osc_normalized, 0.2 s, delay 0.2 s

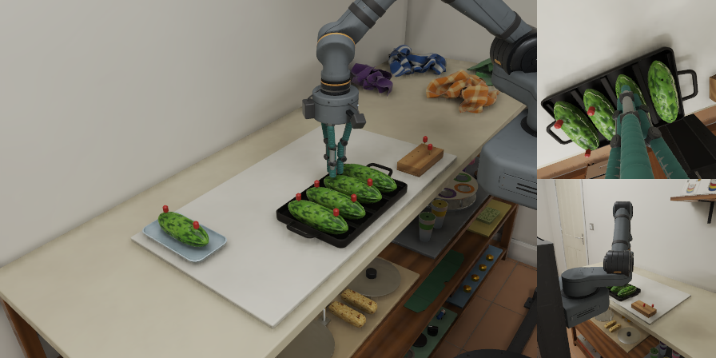R 470 191 78, 1 -1 -100, 37 -93 1, 11. Base. Camera -146 1034 671, 61 -61 -51, -73 -68 -6

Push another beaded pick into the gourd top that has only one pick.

[-0.002, 0.000, -0.001, 0.000, 0.000, 0.000, 0.88, 0.000, 0.000, 0.000]
